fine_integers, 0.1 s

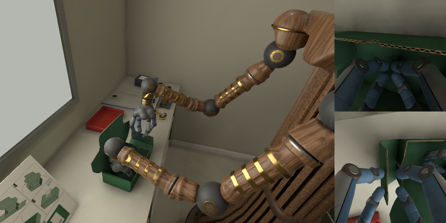R 669 -134 133, 4 20 -98, 82 55 15, 40, tips 0 -30 179, 29 0 178, 0 30 178, -30 0 178. L 699 28 25, -7 -43 -90, -56 76 -32, 14, tips 0 16 178, 18 0 179, 0 -18 179, -17 0 179. Base. Camera 501 673 846, 4 -83 -56, -98 -13 12
66927,-13395,13311,-14294,-27181,-3016,4013,0,-2992,17851,2933,1,17850,19,2981,17836,-3033,2,17811,69894,2793,2511,8285,-27600,5934,1442,0,1624,17766,1763,20,17859,-6,-1778,17887,-1736,-39,17858,0,0,0

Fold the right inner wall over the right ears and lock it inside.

66678,-15453,13580,-14052,-26692,-4480,4153,0,-3029,17891,3038,1,17886,19,3103,17876,-3094,2,17839,69419,2634,537,8298,-27449,5832,3573,0,3754,18648,1816,27,17861,-16,-1808,17901,-5247,909,18944,-1,2,-2
